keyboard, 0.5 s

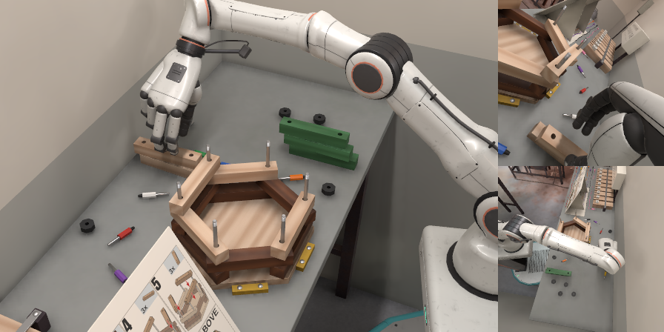R -165 872 1107, -14 99 5, -39 -1 -92, 45, tips 21 33 177, 34 99 178, 9 100 178, -14 58 93, -30 56 84. Base. Camera 969, 0 65 76, 100 0 0

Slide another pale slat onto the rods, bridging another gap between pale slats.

> f5 w2 q1
